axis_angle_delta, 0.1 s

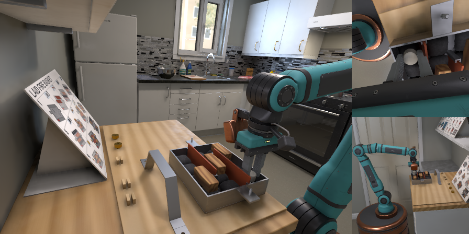R 407 48 65, 0 0 -100, 98 22 0, 29. Camera 716 420 355, -22 -92 -32, -98 20 7

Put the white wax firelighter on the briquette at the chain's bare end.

position: 0.0 0.0 0.0; gripper: 3.9
